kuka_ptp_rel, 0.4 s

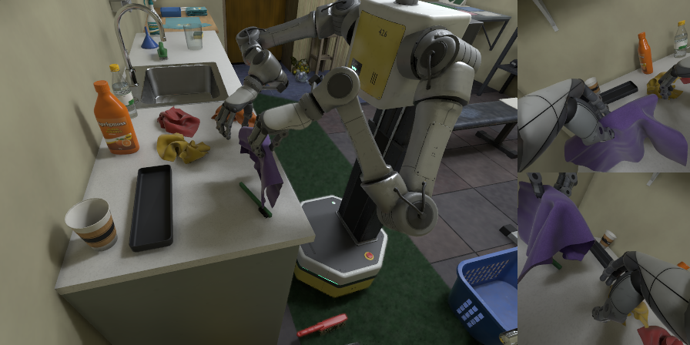R joints 61 41 -76 126 20 -72 76, 578 18 1022, 18 11 -98, 86 47 21, 54, tips 13 16 134, 25 87 136, 6 86 135, -12 87 131. L joints 23 38 -15 144 28 -98 55, 549 222 1104, 21 -23 -95, -98 -3 -21, 19, tips 14 -25 136, 25 -61 136, 6 -61 135, -12 -61 132. Torso joints 792. Base. Camera 727 755 1505, -23 -72 -66, -96 28 3

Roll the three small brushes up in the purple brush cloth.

R: PTP_REL {A1 0.54, A2 -2.89, A3 0.15, A4 -2.46, A5 1.71, A6 -1.26, A7 0.93}
R: GRIP(36.9)
R: SET_thumb({thumb_x 1.4, thumb_y 4.4, thumb_z 0.0})
R: SET_index({index_x 0.5, index_y -7.6, index_z -0.9})
R: SET_middle({middle_x 0.0, middle_y -6.1, middle_z 0.0})
R: SET_ring({ring_x 0.0, ring_y -5.9, ring_z 0.1})
L: PTP_REL {A1 -0.87, A2 2.44, A3 5.41, A4 -2.07, A5 5.02, A6 2.22, A7 -2.90}
L: GRIP(4.9)
